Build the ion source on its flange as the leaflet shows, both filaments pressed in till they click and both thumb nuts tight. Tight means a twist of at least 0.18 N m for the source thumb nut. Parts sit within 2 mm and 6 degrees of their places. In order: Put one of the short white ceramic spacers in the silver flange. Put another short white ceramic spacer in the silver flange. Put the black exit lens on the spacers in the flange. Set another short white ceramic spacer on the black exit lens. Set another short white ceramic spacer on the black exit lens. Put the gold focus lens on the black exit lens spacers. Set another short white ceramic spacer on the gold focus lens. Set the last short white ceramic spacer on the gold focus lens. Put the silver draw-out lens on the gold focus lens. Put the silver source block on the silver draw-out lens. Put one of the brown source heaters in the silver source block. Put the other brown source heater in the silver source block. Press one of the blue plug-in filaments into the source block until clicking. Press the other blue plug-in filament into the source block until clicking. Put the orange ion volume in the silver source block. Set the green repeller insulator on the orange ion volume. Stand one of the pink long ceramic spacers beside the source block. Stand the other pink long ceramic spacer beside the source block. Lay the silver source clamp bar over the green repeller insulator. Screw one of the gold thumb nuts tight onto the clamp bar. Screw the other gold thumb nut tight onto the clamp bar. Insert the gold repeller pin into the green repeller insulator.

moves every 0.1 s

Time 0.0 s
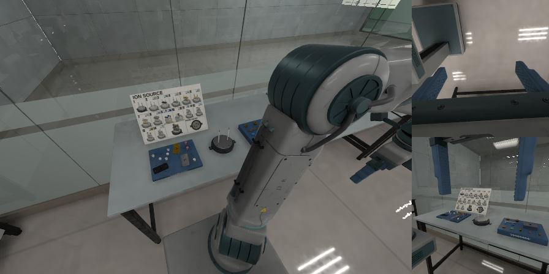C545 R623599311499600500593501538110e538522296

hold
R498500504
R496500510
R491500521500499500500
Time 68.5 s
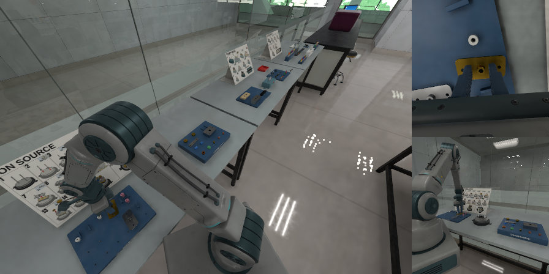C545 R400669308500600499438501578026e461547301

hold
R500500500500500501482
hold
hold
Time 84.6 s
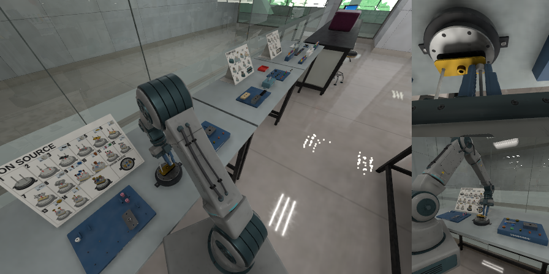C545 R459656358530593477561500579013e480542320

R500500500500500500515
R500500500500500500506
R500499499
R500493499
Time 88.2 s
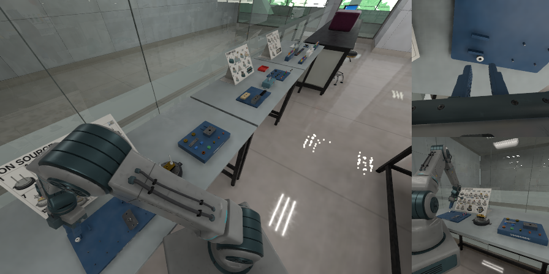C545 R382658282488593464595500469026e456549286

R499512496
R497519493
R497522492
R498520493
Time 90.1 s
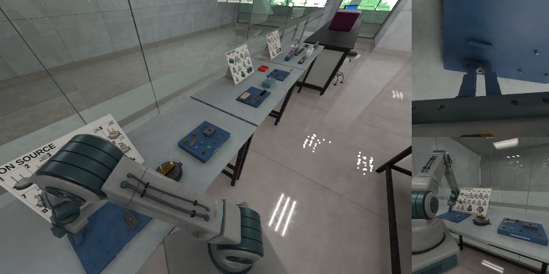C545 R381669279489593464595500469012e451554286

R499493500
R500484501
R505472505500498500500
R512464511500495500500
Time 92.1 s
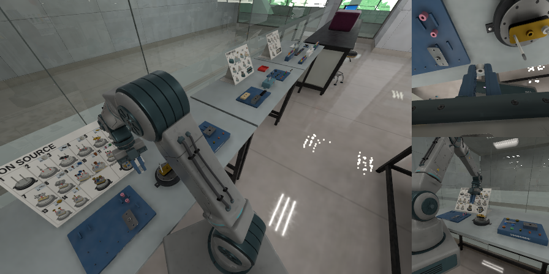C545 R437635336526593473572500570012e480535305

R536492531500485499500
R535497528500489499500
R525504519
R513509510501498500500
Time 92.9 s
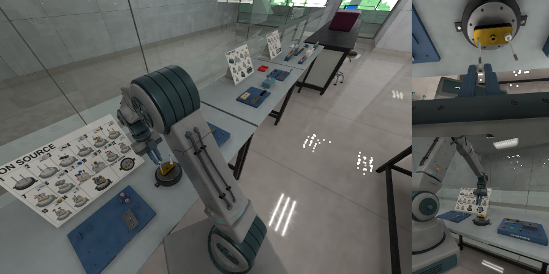C545 R449637346530593477561500579012e484534308

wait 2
R500500500
R500502501
R500504501
R500505501
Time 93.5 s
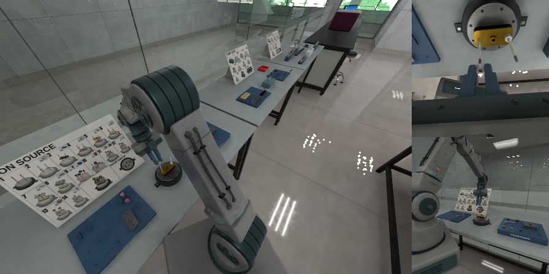C545 R449637347529593477562500579012e484534308

R500506500499500501500
R501506500497500503500
R501505501496500504500
R501505501496500503500
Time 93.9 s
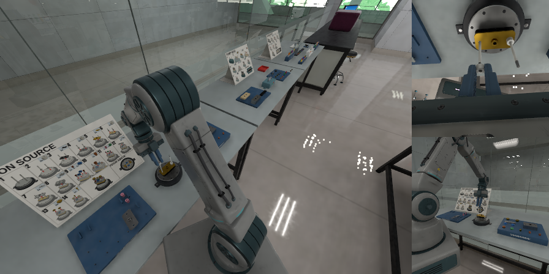C545 R449640347527593474562504579012e484535310

R501505501497500502500
R501506501
R500505500
hold
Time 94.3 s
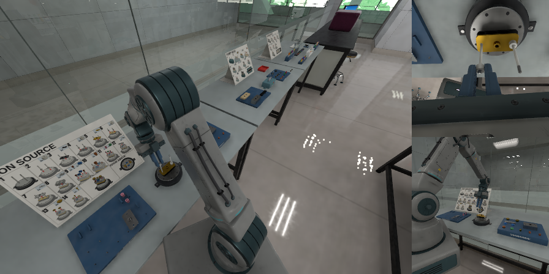C545 R449642347524592471562509578012e484536312

hold
hold
R501507500501500499500
R500516500502500498500
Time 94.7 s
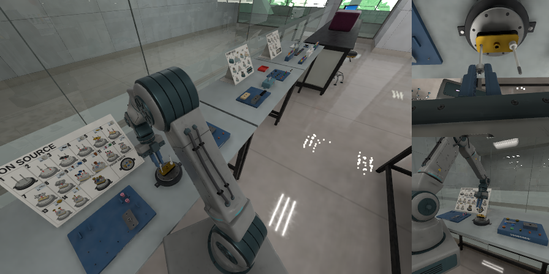C545 R449643347525593472562508578012e483536312

R500527500503500497500
R500532500504500497500
R500526500504500498500
R500516500503500499500
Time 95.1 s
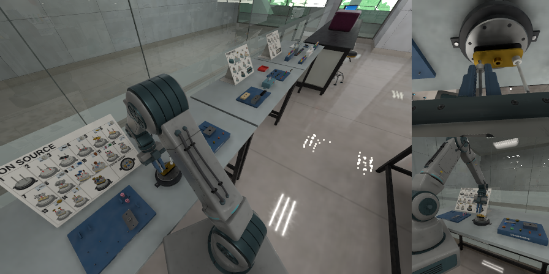C545 R449653347529593475562502579012e478541314

R500507500
hold
hold
R500500500
R500500500500500500514
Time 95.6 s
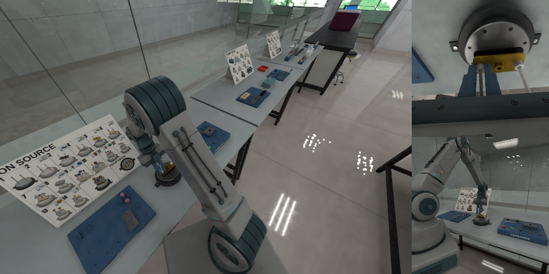C545 R449656347529593477562500579012e477541314

R500500500500500500507
hold
hold
R500499500
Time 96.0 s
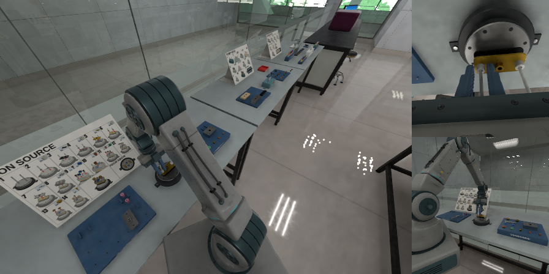C545 R449656347529593477562500579019e477541314

R500493500
R500483500
R501468500
R501457499
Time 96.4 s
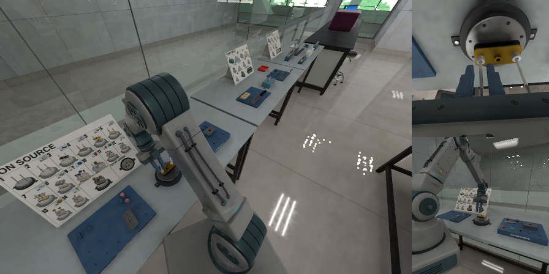C545 R449649347529593477562500579019e480538312

R497453492500498500500
R493457484500494500500
R489474478500488500500
R488491475501483501511
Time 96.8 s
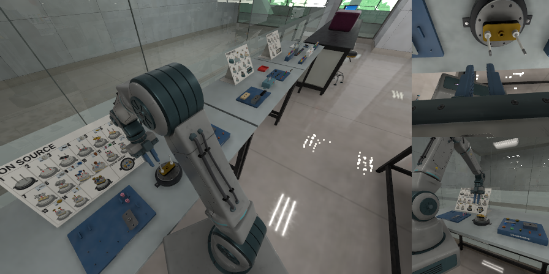C545 R447633342530593479557500582019e486532304

R488501475501481501500
R487504475501480502500
R488506476501480502500
R488508477501481502500
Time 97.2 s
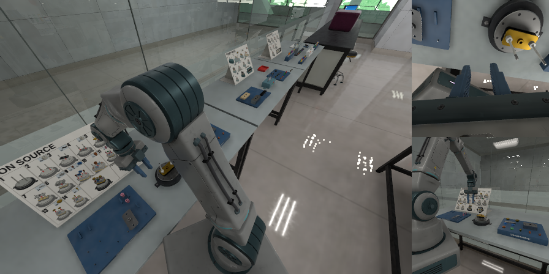C545 R442634331532594491528499596030e486530299

R487509477500481502500
R487509477500480502500
R487509477500480502500
R487509478500480502500
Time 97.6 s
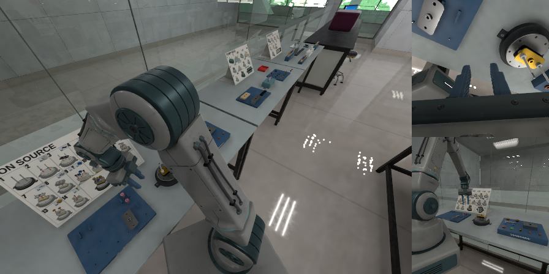C545 R437637322531595499503500600030e485530295

R488510478500481502500
R487510477500481502500
R487509478500480502500e494501489
R487509478500480502500
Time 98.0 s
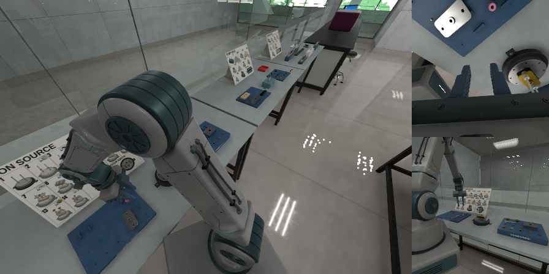C545 R431642311527596509471499596030e482530291

R487509478500481502500
R488509477499481502500
R488509477499480502500
R488511478499480502500
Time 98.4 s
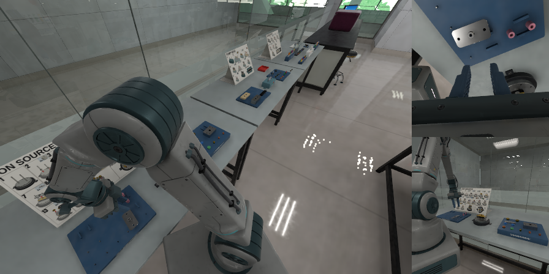C545 R426646302521597515445499584030e480531288

R488516480499482502500
R491522483499484502500
R496522490499490501500
R500518497
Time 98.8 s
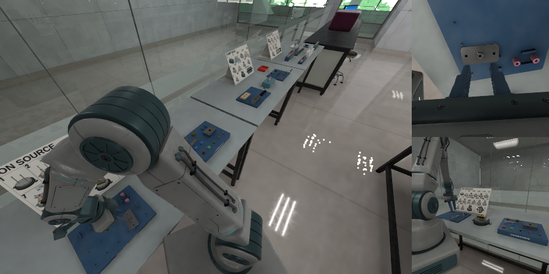C545 R422654295515597518428499569030e475534287

R501510501
R500504500
hold
hold
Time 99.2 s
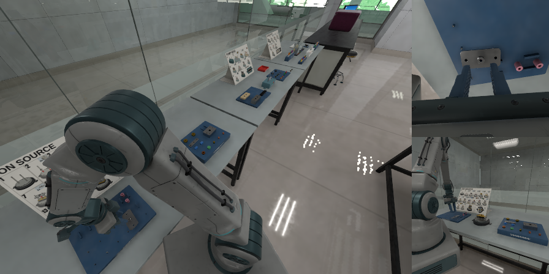C545 R422657295515597517428499569030e473535288

R501505502500500500496
R502511503
R503519504499500501500
R504523505
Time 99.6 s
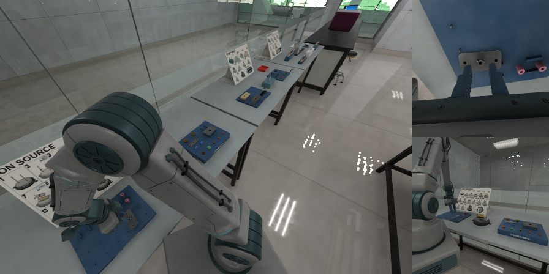C545 R423661296515597517428499569026e471536289

R504520505
R502513503
R501507501
hold
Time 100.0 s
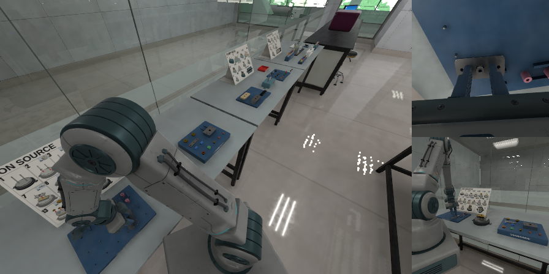C545 R424668298514598517428499569026e467539290

hold
R500499499500500500481
hold
hold
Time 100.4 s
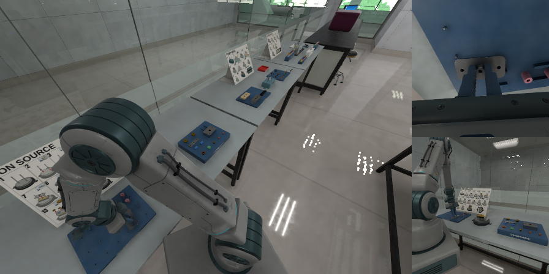C545 R424668297514598517428499569013e467539290

hold
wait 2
R500492501
R501483501
R503472504500504501500
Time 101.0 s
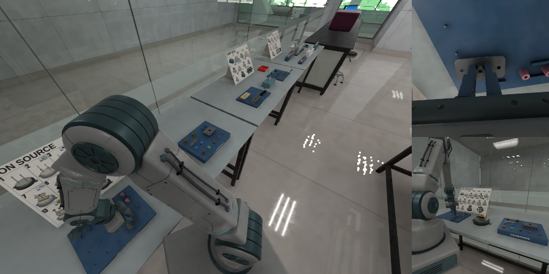C545 R424664297514598517428499569013e470537289

R505465508499509501500
R508468514498514501500
R510475518498517502500
R511481521498519502500
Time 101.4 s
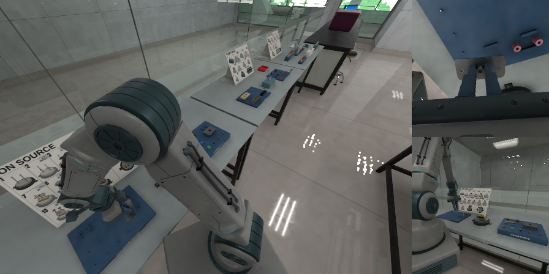C545 R426653302515598513439499579013e480531291

R512483522498519502500
R512485523499519502500
R512485523499519502500
R513484522499520503500
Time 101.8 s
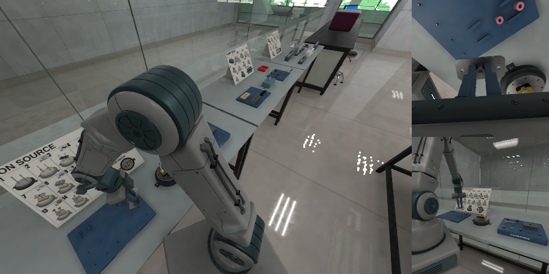C545 R432645312514599506467499594013e487528292

R513484523499520503500
R513485522499519503500
R512485523500519503500
R513487523500519502500
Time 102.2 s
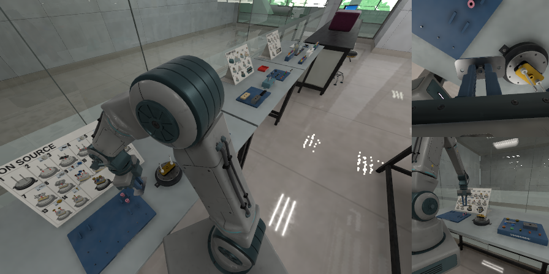C545 R437639321510599501495499600013e494525293

R514488524500519502500
R513491525500519503500
R513492526501519503500
R514494526501520503500
